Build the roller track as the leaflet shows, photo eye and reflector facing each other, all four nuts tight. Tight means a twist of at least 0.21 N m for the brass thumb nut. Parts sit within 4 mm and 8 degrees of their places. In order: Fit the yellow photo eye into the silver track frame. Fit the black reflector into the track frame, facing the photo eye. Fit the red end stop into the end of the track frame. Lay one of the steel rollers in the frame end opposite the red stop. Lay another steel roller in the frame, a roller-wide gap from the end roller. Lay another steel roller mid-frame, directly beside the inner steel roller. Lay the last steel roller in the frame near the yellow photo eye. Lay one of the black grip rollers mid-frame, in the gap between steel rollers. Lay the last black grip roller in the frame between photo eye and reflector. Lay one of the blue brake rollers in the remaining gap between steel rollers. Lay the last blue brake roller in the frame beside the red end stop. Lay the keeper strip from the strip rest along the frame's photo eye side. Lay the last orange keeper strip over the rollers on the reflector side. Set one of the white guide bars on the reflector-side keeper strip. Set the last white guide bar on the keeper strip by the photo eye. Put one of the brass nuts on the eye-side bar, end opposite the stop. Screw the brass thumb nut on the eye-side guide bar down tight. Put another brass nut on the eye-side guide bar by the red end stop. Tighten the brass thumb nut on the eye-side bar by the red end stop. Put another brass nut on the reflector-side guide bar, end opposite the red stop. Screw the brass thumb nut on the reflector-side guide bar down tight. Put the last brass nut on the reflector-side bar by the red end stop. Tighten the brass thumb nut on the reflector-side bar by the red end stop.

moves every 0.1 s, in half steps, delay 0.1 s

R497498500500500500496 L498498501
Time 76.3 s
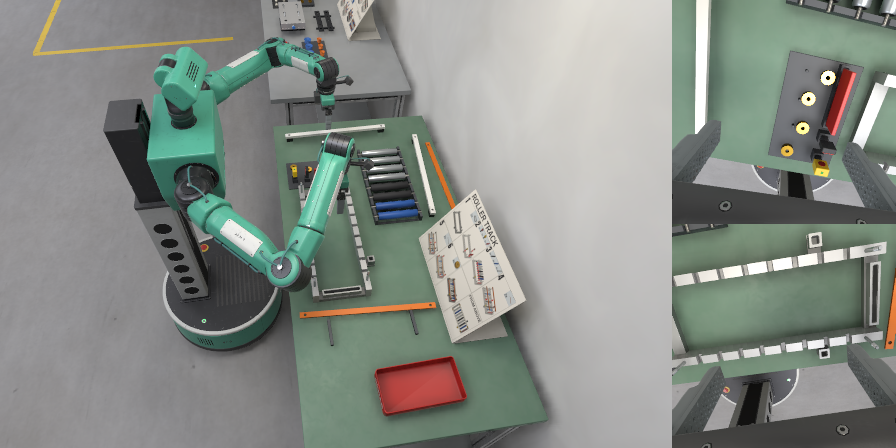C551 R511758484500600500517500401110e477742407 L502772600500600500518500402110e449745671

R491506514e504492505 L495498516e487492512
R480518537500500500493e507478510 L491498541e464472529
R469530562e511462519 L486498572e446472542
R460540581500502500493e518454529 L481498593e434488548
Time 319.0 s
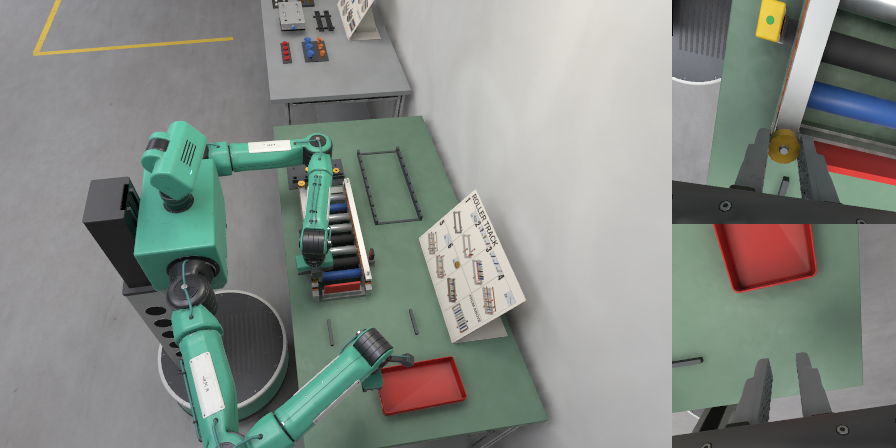C551 R529786349500600500514500401022e455745297 L495808439500600500598500522027e494751531

L497498502500496500500
L497498502500464500500
L497498502500424500500
L498498501500402500500
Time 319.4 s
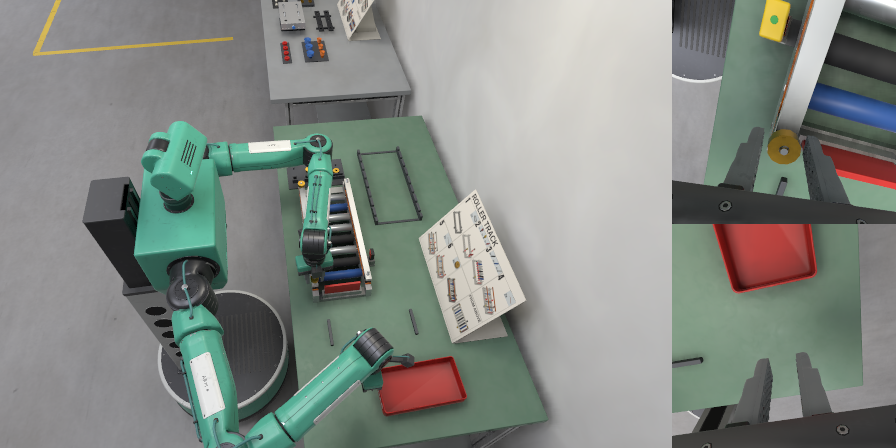C551 R529786349500600500514500401022e455745296 L495808439500600500592500538036e494752531

L498498501499396498500
L498498501499394498500e500502500
L497498502500394500500
L498498501500394500500
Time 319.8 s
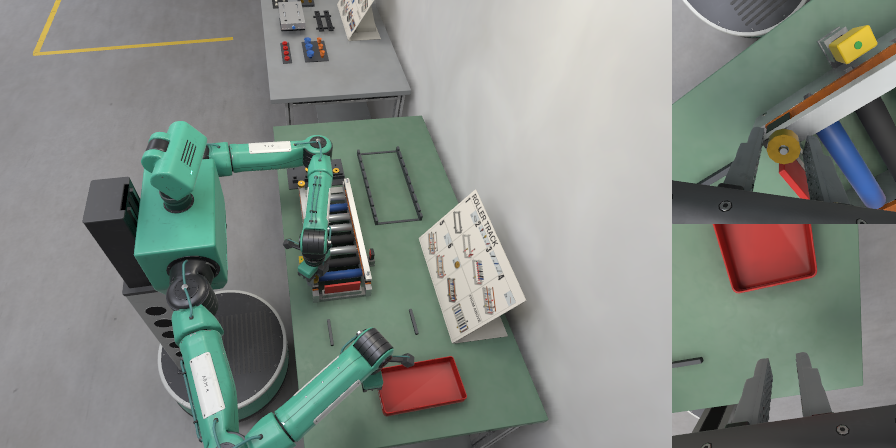C551 R530786349500600500514500401022e455745297 L495808439500600500550500587036e494752532

L498500501500394500500
L498498501500394500500
L497498502500394500500e500504500
L497498502500394500500
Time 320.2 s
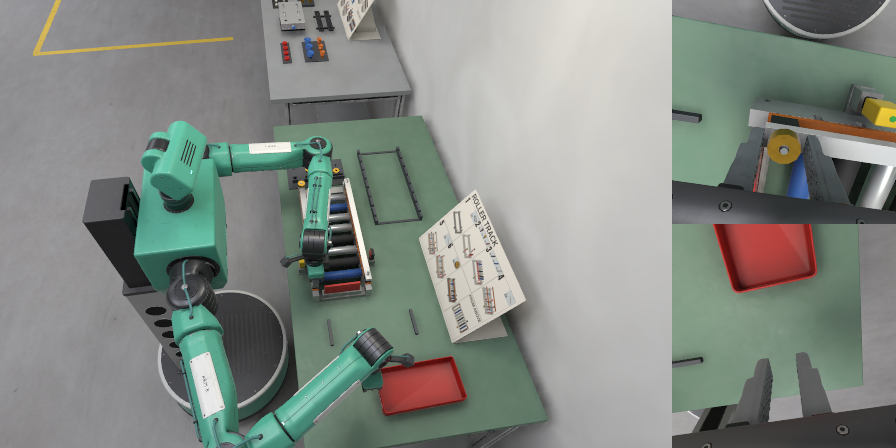C551 R530786349500600500514500401022e455745297 L495808439500600500476500597036e494754531

L498498501500394500500
L498498501500394500500
L498498501500394500500
L497498502500394500500
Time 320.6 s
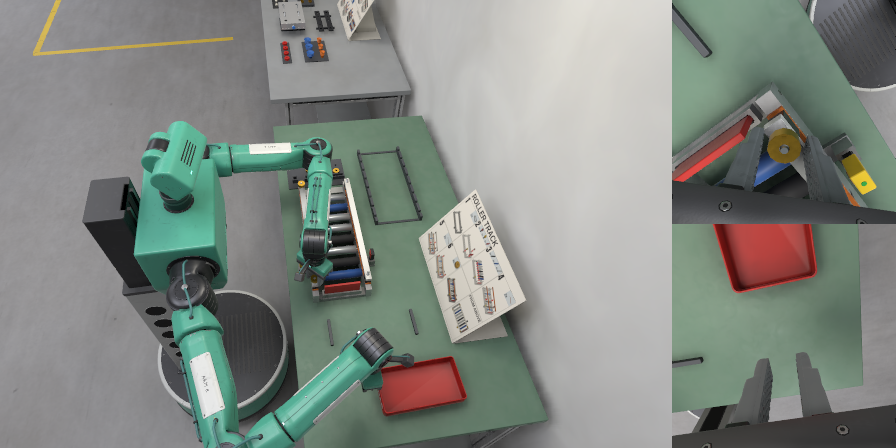C551 R530786349500600500514500401022e455745297 L495808439500600500411500545036e494756531

L497500502500394500500e500504500
L497500502500394500500
L498498501500394500500
L498498501500394500500
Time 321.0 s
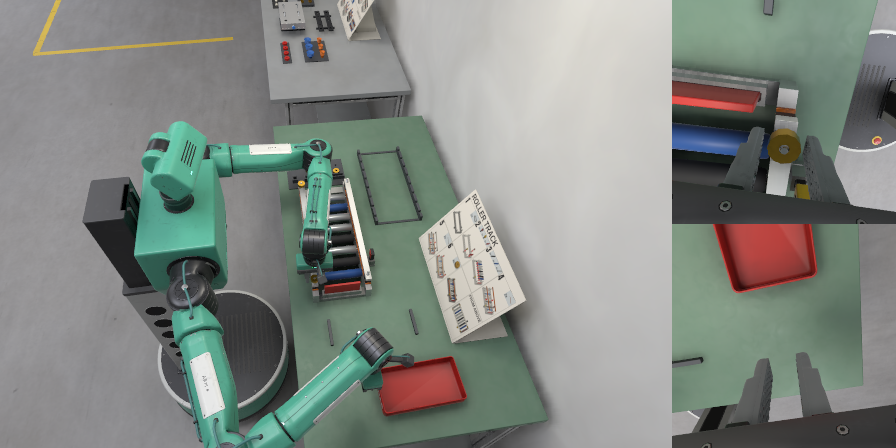C551 R529786349500600500514500401022e455745297 L495808439500600500402500480036e493757532

L498498501500396500500
L497498500500396500500
L497498500500396500500
L497498502500428500500
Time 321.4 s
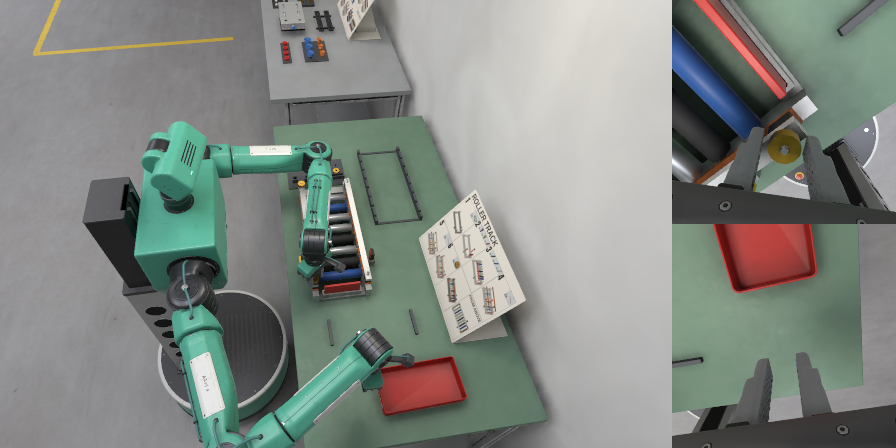C551 R530786349500600500514500401022e455745297 L495808439500600500442500418036e493759531

L497498502499468498500
hold
L498498501500500500464
hold
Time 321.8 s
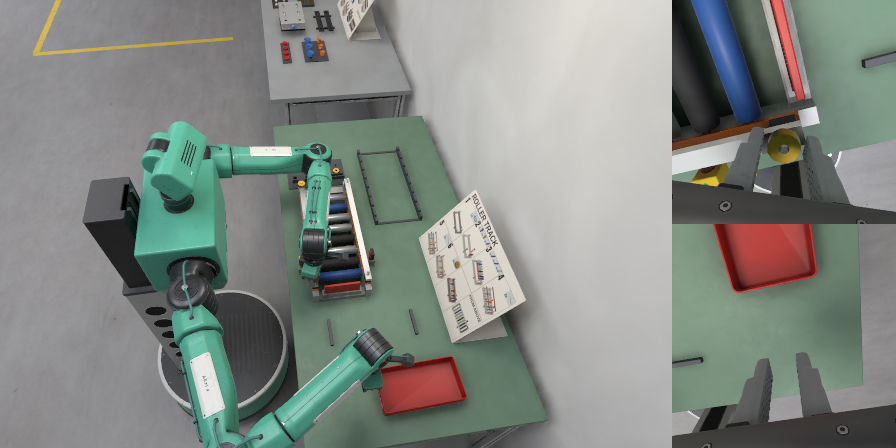C551 R530786349500600500514500401022e455745297 L495808439500600500472500404036e493761531

hold
hold
L498498501500504500500
L498498501500534500500e501490502
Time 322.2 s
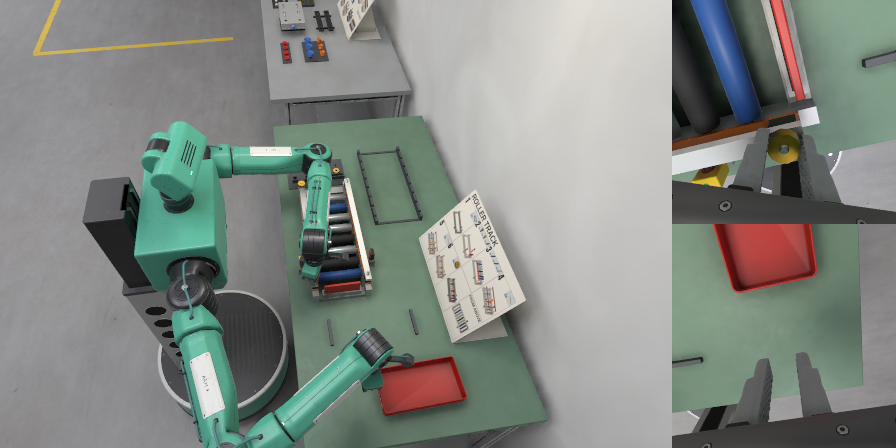C551 R529786349500600500514500401022e455745297 L495808439500600500472500404027e493761531

L498498501500572500500
L498500501500594500500
L498500501500600500500
L498500501500602500500
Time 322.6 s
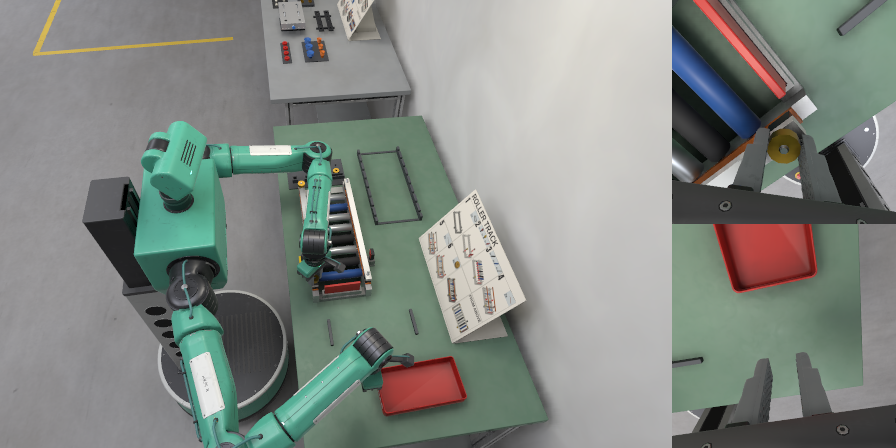C551 R529786349500600500514500401022e455745297 L495808439500600500428500431027e493759531

L498500501500602500500
L498500501500600500500e502486499
L498500501500600500500
L498500501500602500500
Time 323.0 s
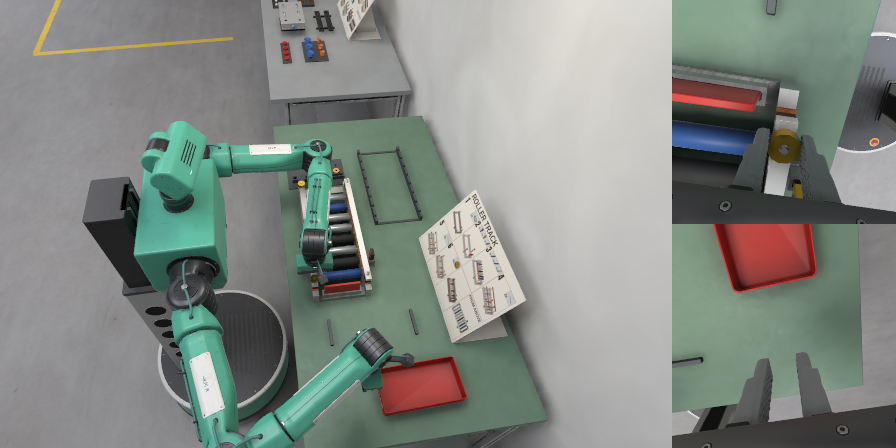C551 R529786349500600500514500401022e455745297 L495808439500600500400500496027e493757531

L498500501500602500500
L498500501500602500500
L498500501500598500500
L498500501500568500500
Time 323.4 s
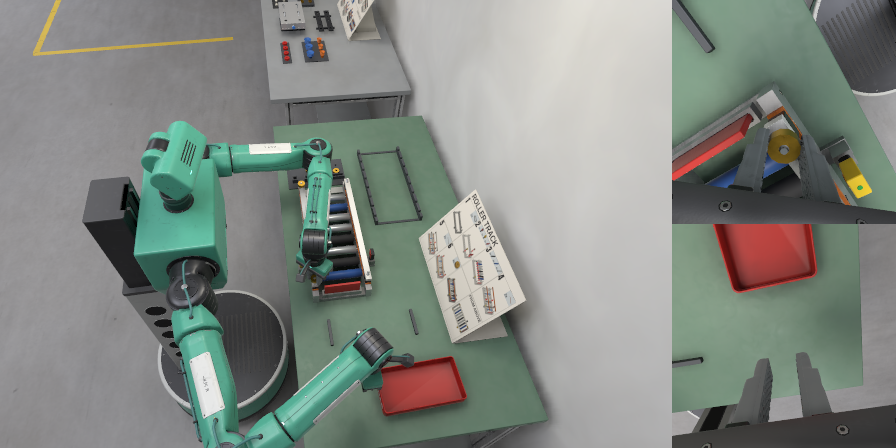C551 R529786349500600500514500401022e455745297 L495808439500600500423500564027e494755531

L498500501500530500500
hold
hold
L497500502500518500500
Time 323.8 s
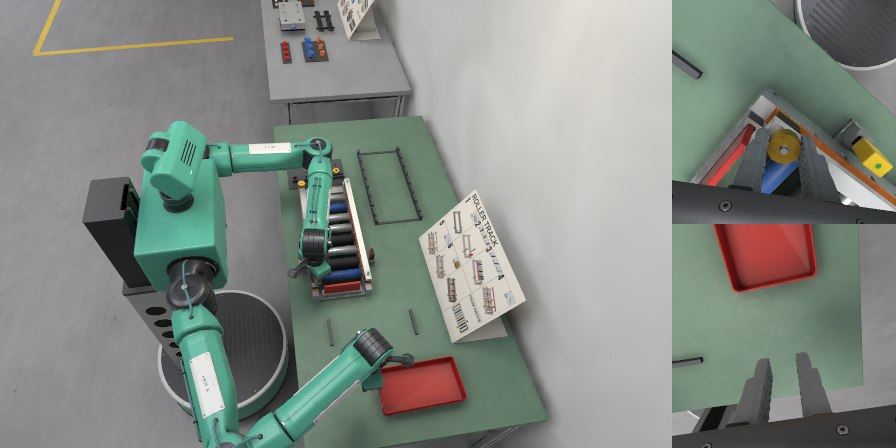C551 R529786349500600500514500401022e455745297 L495808439500600500439500579027e494755531

L497500502500536500500
L497500502500546500500e500492497
L497500502500546500500
L497500502500546500500
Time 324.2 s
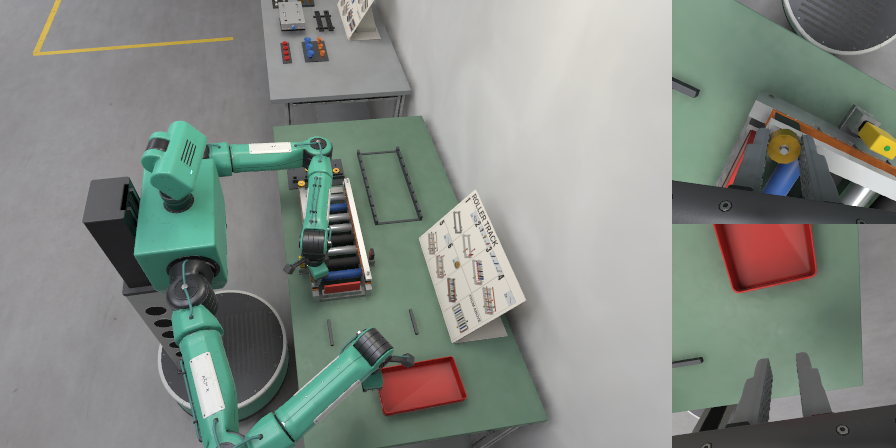C551 R530786349500600500514500401022e455745296 L495808439500600500461500592027e494754531

L497500502500546500500
L497500502500546500500
L497500502500546500500
L497500502500546500500
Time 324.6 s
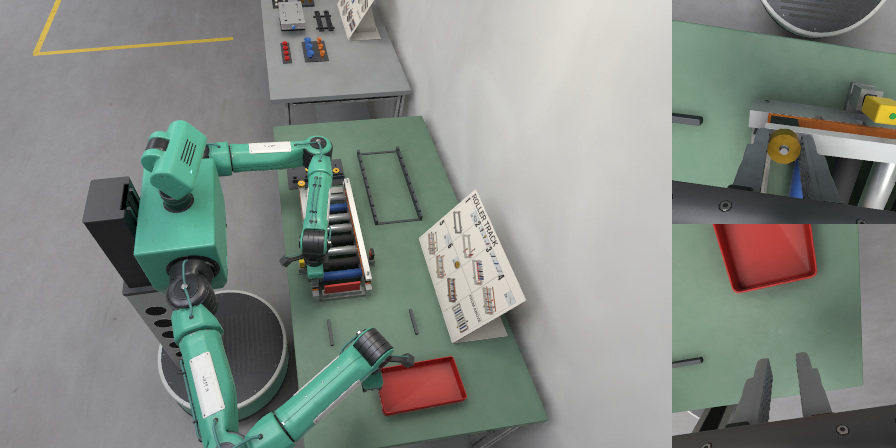C551 R530786349500600500514500401022e455745296 L495808439500600500497500600027e494753531

L497500502500546500500
L497500502500546500500
L497500502500546500500
L497500502500546500500
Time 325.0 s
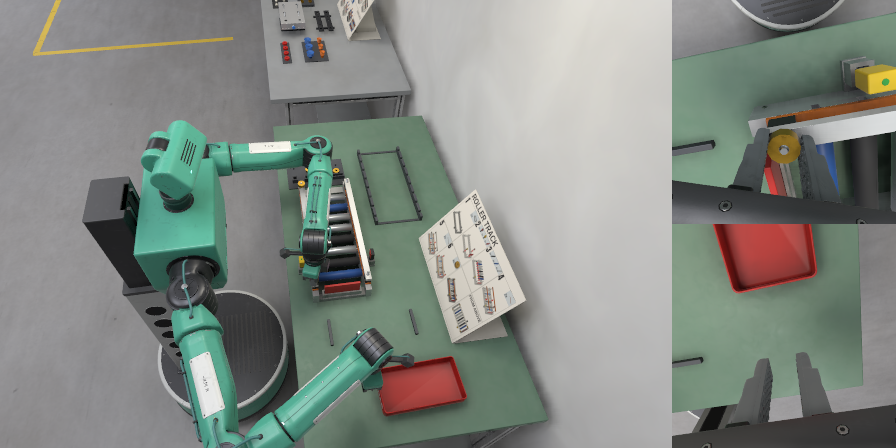C551 R530786349500600500514500401022e455745296 L495808439500600500530500595027e494753532

L497500502500546500500
L498500501500546500500
L498500501500546500500
L498500501500544500500
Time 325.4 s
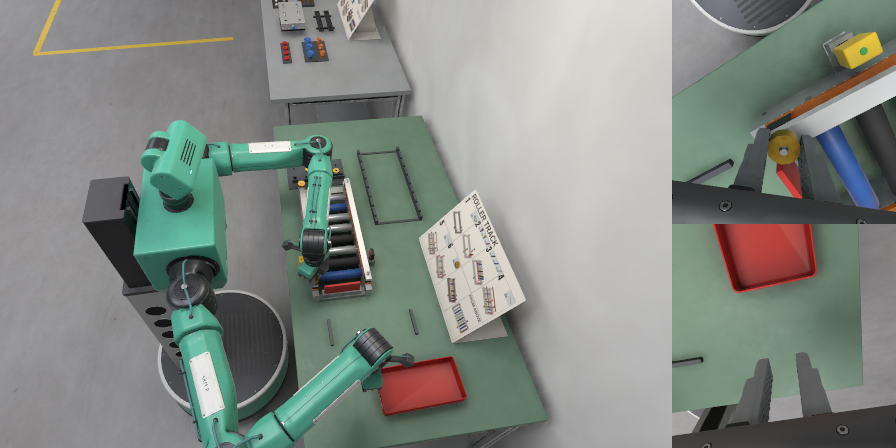C551 R529786349500600500514500401022e455745296 L495808439500600500556500583025e494753532

L498500501500546500500
L498500501500546500500
L498500501500546500500e501492502
L498498501500546500500
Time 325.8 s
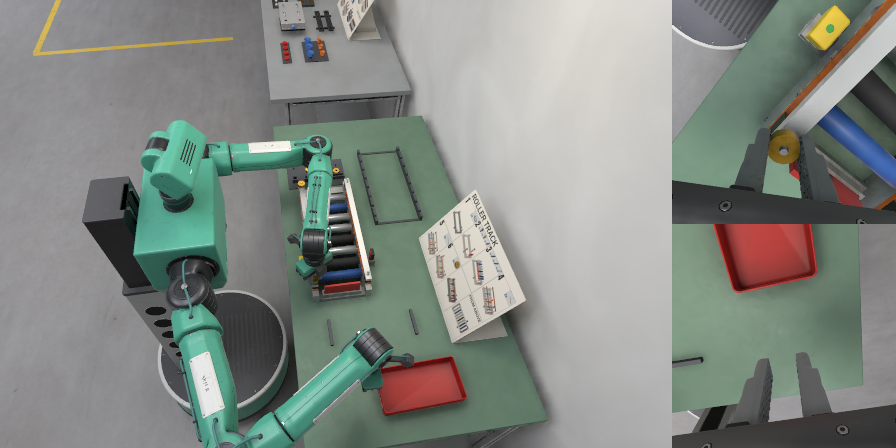C551 R529786349500600500514500401022e455745297 L495808439500600500582500557025e494752532

L498498501500546500500
R498498501 L498498501500496500500
hold
hold
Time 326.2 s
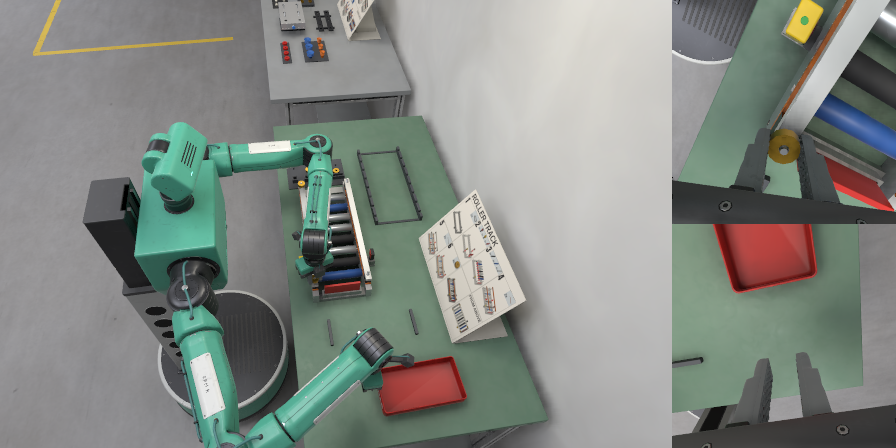C551 R529786349500600500514500401022e455746297 L495808439500600500586500551025e494752531

R497498502
hold
L498498501500498500514
L498498501500498500511
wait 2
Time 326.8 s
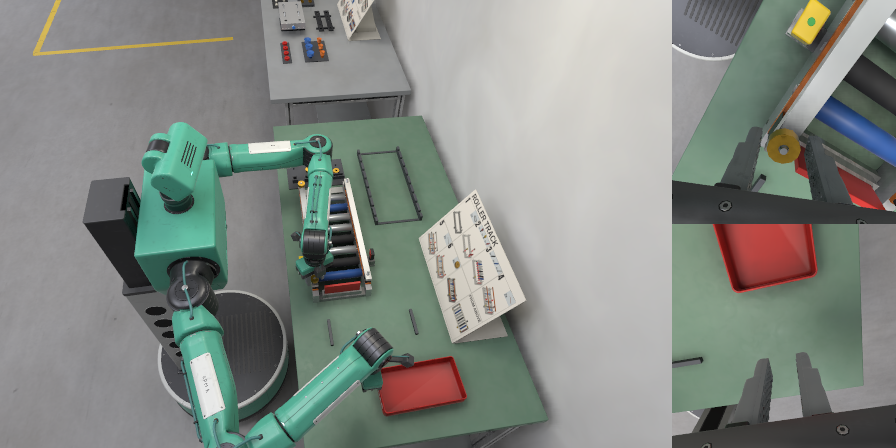C551 R529786349500600500514500401022e455746297 L495808439499600500586500551036e494752531

L497498502
L497482502
L498462504
L496452528499484498500
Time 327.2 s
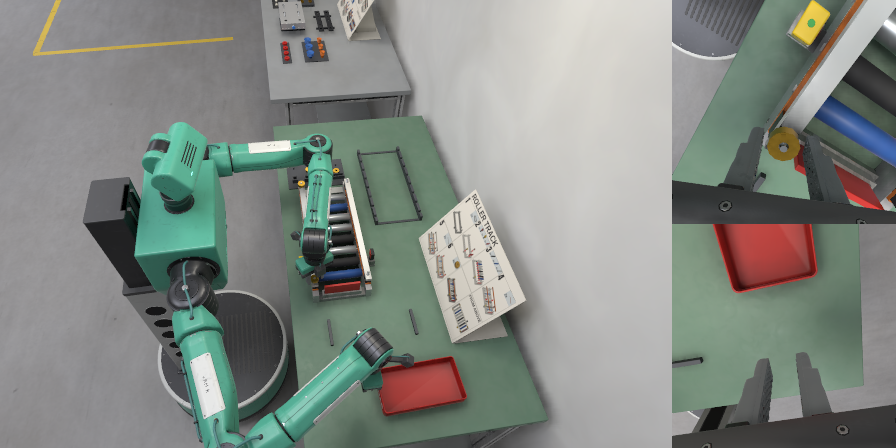C551 R529786349500600500514500401022e455746297 L495806439500600500586500552036e494751531

L493456562500466500500
L494470594500448500500
L493486609500436500500e467490601
L490496616500432500500e457490608
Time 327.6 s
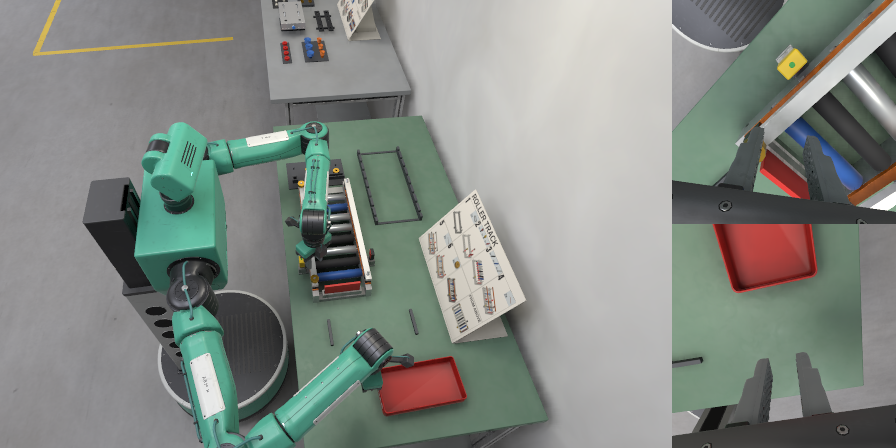C551 R529786349500600500514500401022e455746297 L494798452500600499568500573036e491747542

L490498616500430500505
L490496616501430502500
L491496617501430502496
L491498617500430500500
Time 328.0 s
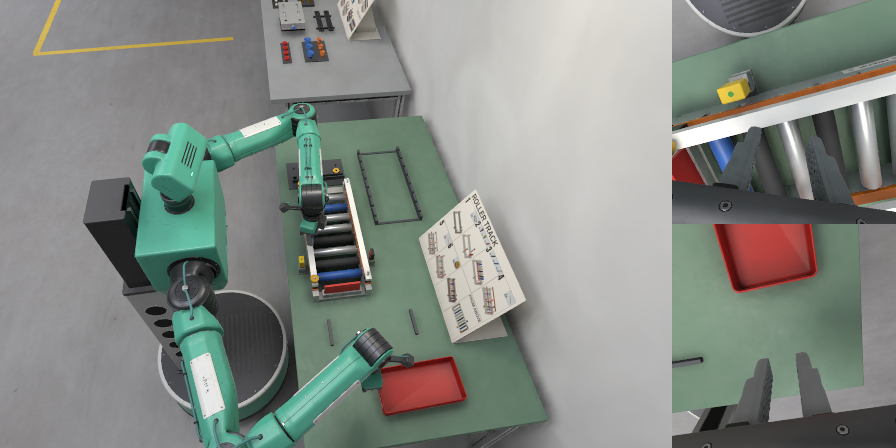C551 R529786349500600500514500401022e455746297 L492798479500600499518501598038e477746571

L491498617500430500500
L490498616501430502500e413494591
L492496615501430502500
L492496615500430500500
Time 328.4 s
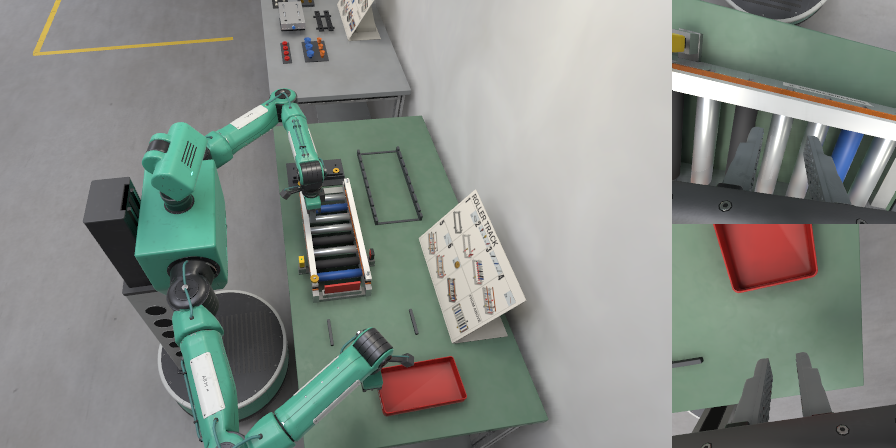C551 R529786349500600500514500401022e455746296 L490797504500600499467501594037e458746591

L491498617500430500505
L491498617501430502500
L490498616501430502500
L490498616503430500497
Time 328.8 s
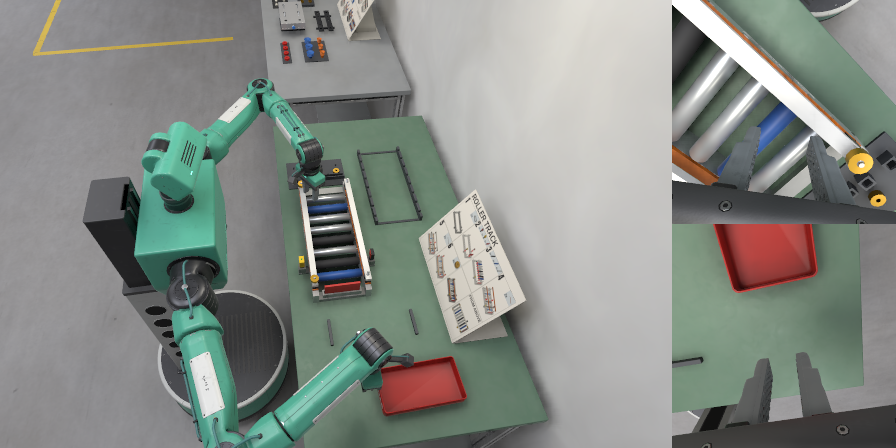C551 R529786349500600500514500401022e455746296 L489797525500600499429501571042e441747602

L490496616503430500500e399498538
L493496616500430500500e404494528
L493498616500430500500
L492498615501430502500
